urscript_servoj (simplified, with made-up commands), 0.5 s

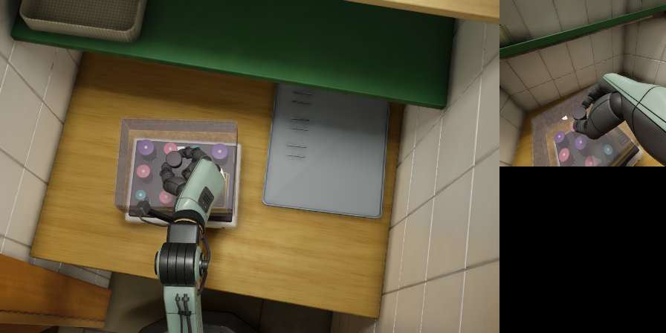R joints -37 -7 141 -5 -76 66, 452 303 1067, 18 72 -67, 97 -24 0, 11, tips 19 34 148, 21 74 150, 8 54 76, -14 51 67. Torso joints 692. Base. Camera 261 -8 2273, 21 15 -97, 57 -82 0
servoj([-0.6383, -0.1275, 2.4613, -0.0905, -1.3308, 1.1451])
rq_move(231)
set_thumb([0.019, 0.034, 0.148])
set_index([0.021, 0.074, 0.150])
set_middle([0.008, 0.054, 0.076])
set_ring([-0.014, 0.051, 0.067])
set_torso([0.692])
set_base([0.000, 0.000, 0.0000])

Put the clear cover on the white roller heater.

servoj([-0.6315, -0.2233, 2.3363, -0.0866, -1.1105, 1.1661])
rq_move(255)
set_thumb([0.023, 0.052, 0.143])
set_index([0.024, 0.056, 0.144])
set_base([0.000, 0.000, 0.0001])
